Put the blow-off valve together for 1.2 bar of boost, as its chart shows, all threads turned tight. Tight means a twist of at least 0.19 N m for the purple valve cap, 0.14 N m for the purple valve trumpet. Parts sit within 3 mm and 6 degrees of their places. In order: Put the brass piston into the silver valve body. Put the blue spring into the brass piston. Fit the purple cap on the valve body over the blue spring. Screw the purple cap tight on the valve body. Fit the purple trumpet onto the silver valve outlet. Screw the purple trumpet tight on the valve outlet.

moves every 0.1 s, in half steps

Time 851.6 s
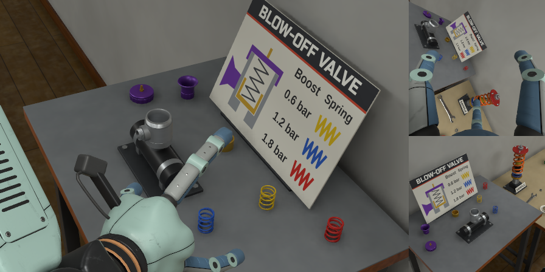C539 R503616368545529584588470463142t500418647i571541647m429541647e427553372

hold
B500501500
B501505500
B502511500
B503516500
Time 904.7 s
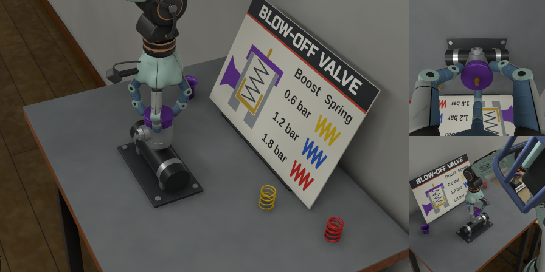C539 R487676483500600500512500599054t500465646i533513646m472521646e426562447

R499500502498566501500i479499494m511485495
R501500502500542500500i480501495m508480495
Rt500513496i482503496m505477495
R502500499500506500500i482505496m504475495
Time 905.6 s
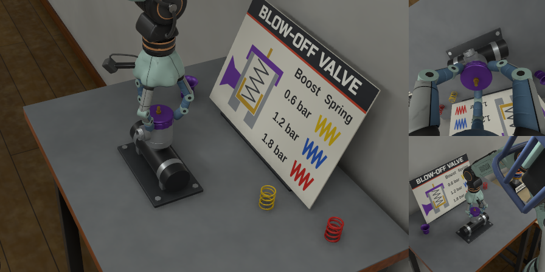C539 R487676483499600499541501591056t500464646i533512646m471521646e427562447

Rt500497500i502502500m497501500
R500496500500502500500t500495500i503503500m495502500
R500476500500498500500t500494500i505507500m493502500
R501454502501494498500t500496500i504507500m495501500
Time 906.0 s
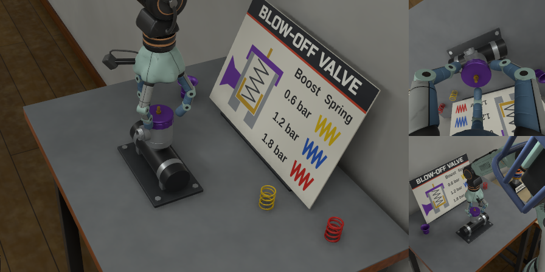C539 R487674483499600499541501591065t500459646i536515646m466522646e426562447

R502448514502486491500i502506500m497500500
R502454529502474487500
R505470546502468487500i499502501m499499501
R509488558502466487500
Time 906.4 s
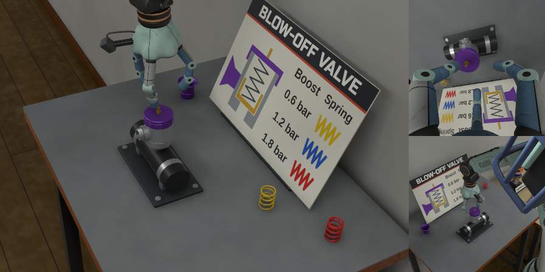C539 R488664489507600502525497597070t500457646i538521646m463522646e420559445

R510504562502466485500
R507512560504466484500
R507518560504466486500
R507520558504468486500
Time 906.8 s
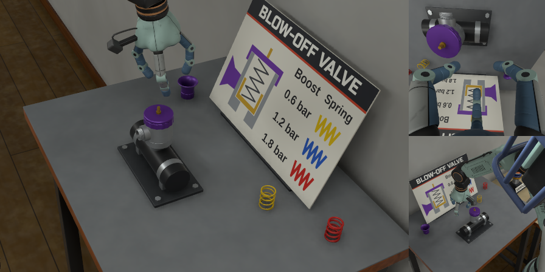C539 R490667504518598507496493600070t500457646i537522647m463522647e422561450

R509522558504466484500
R509524558504466484500
R506526557504468486500
R506528557504468486500
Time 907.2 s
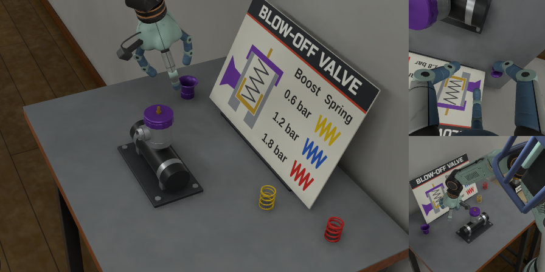C539 R492672517526595515471493595070t500457646i537522647m463522647e424564455

R508530554504466484500
R508530554504466484500
R508532554504466484500
R507532552504466486500
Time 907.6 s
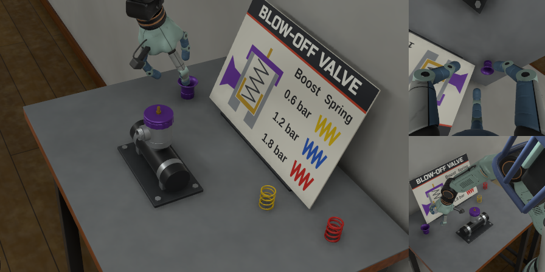C539 R494679529532592524447496585070t500457646i537522647m463522647e427568462

R507532552504466486500
R507532552504468484500
R508534550502468485500
R507532546502470487500
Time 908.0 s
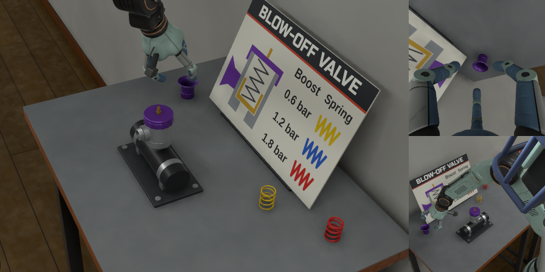C539 R496686541534588534428501569070t500457646i537522647m463522647e431574468

R507524538503476491500
R504518526504484493500
R501510512503492495500
hold
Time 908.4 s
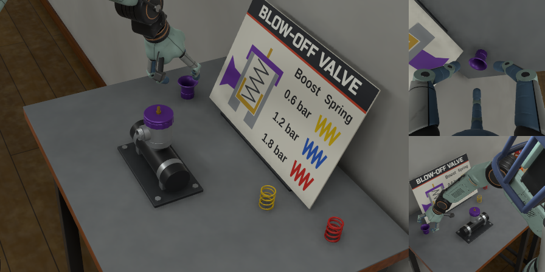C539 R496689546534586539421504561070t500457646i537522647m463522647e433577471

hold
R507500508493500506500
R514504519485500513500
R518512524478500519500
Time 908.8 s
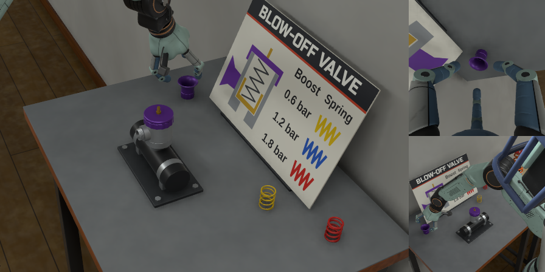C539 R498690548529590532421503561070t500457646i537522647m463522647e435580473

R518518526477500521500
R516524525475500522500
R512530519473500522500
R510534514474500524500
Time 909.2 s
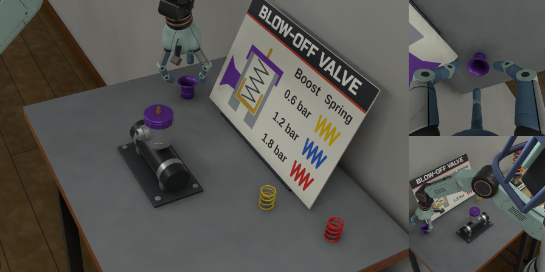C539 R501695552515598516420502561070t500457646i537522647m463521647e442594482

R507536508475500522500
R506536505480500518500
R502534501485500513500
R500534500492500507500
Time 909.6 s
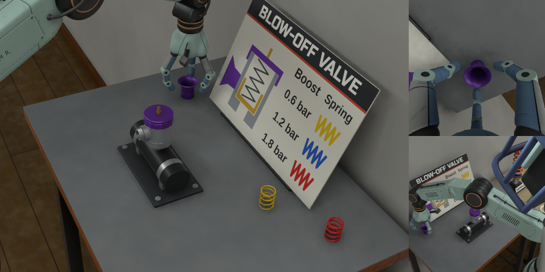C539 R501703552501600501420500561070t500457646i537522647m463521647e447611489

R500532500
R500520500
hold
hold
hold
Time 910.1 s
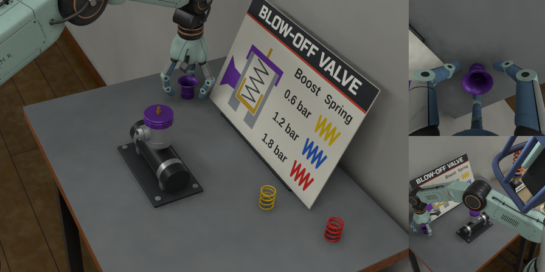C539 R501707552500600500420500561070t500457646i537522647m463521647e448615490

R499500498t500512500i490494500m511494500
R498500494
R499500496t500512500i489494500m511494500
Rt500512500i489493500m511493500
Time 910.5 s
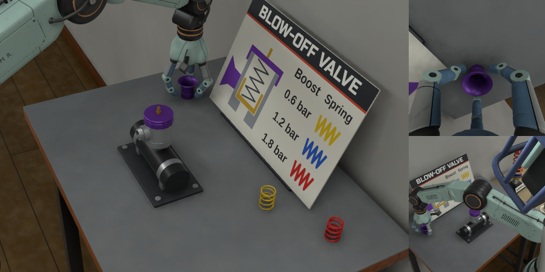C539 R501707552500600500420500561048t500469646i528516647m473516647e448614490

Rt500512500i489494500m511494500
Rt500504499i494497498m506496498
Rt500511495i485491492m516491492
R500496500t500517492i478486487m522487487
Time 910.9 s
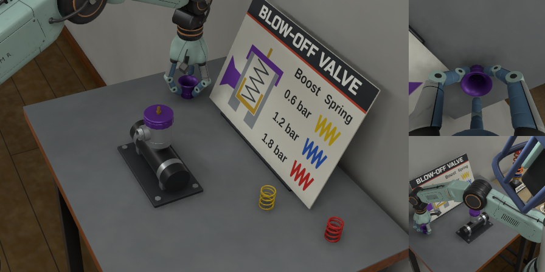C539 R501707552500600500420500561028t500478646i519511646m482510646e448614490

R500472500t500520490i475486485m525487485
R500448500t500521489i474486484m525486484
R500442500i474485484m526486484
R500452500t500521489i474484483m526485483
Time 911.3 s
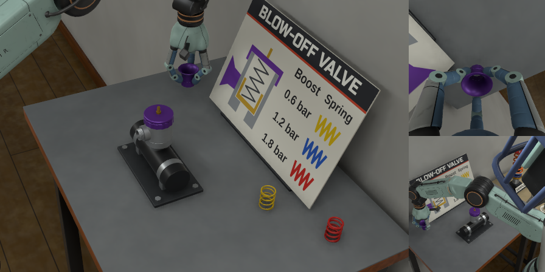C539 R501698552500600500420500561025t500479645i518511645m482510645e447609489

R500472500m527485482
R500490500t500522489i473483482
Rm528485481
Rt500522488i472483481
Rm528484481 B499500500
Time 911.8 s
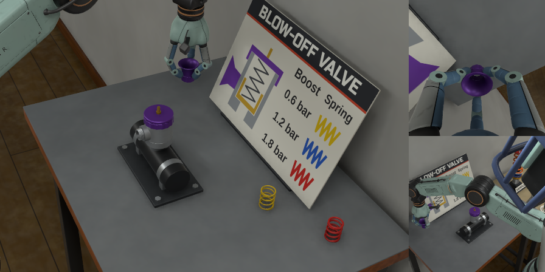C539 R501694552500600500420500561025t500480645i518511645m483510645e446608488

B492499500
B479497500
B464496500
B452495500
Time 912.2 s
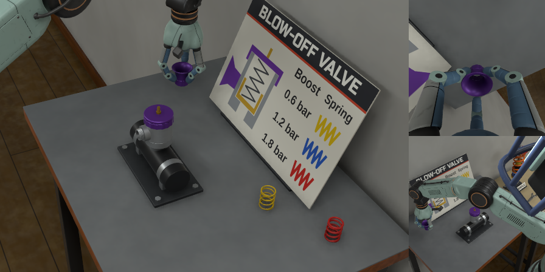C539 R495695547499600500420500561025t500479645i518511645m483510645e440608483

B445494499
B441494499
B443494500
B450495500
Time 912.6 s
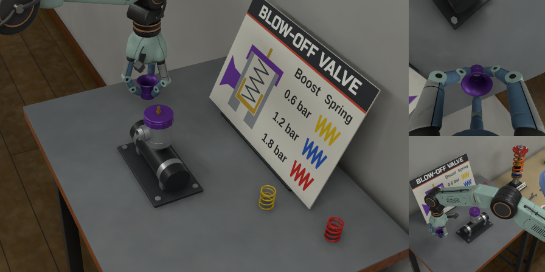C539 R475694530500600500420500561025t500479645i518511645m483510645e421608467

B460496500
B473497500
Ri473482481 B488499500
hold
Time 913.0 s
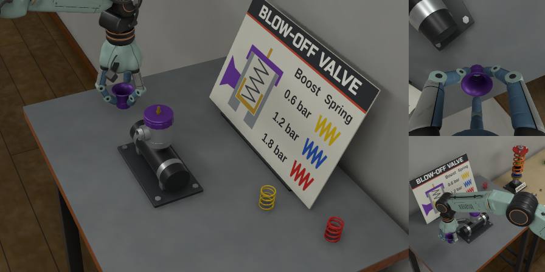C539 R465694522500600500420500561025t500479645i518510645m483510645e411608459

hold
hold
hold
hold
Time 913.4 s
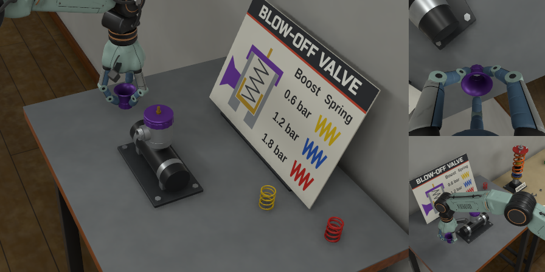C539 R466695523500600500420500561025t500479645i518510645m483510645e411608459

hold
hold
R499500484509498495500
R496498466517496489500
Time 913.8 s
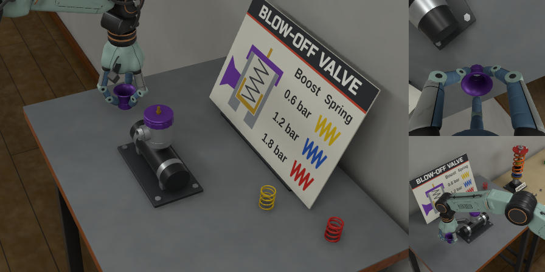C539 R466695522501600502420500560025t500479645i518510645m483510645e411605458

R492494450522496483500
R488494445525494480500
R486494446526494476500
R484496446526496474500
